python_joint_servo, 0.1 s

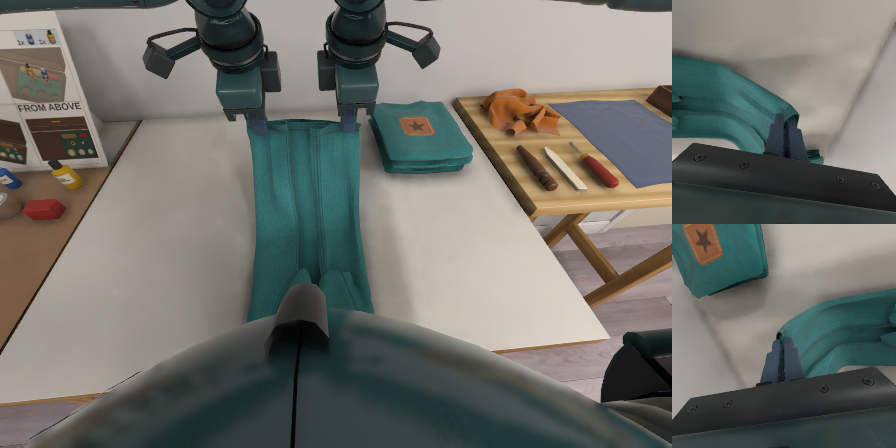R joints 113 24 -102 96 95 -80 -19, 507 -65 962, 30 0 -96, -96 1 -30, 4. L joints 114 25 -103 97 94 -78 -20, 512 73 963, 32 0 -95, 95 -1 32, 4. Torso joints 289. Base. Head -6 52. Camera 105 -7 1210, 62 -6 -78, -10 -100 0
right.servo_j([1.979, 0.420, -1.785, 1.670, 1.654, -1.392, -0.331])
right.gripper.move(0.004)
left.servo_j([1.993, 0.442, -1.804, 1.686, 1.639, -1.369, -0.352])
left.gripper.move(0.004)
torso.move(0.289)
base.move(0.000, 0.000, 0.000)
head.move(-0.098, 0.901)

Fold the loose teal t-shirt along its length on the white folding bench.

right.servo_j([1.983, 0.423, -1.784, 1.678, 1.653, -1.393, -0.325])
right.gripper.move(0.006)
left.servo_j([1.997, 0.444, -1.803, 1.695, 1.638, -1.370, -0.346])
left.gripper.move(0.006)
base.move(-0.008, 0.000, 0.000)
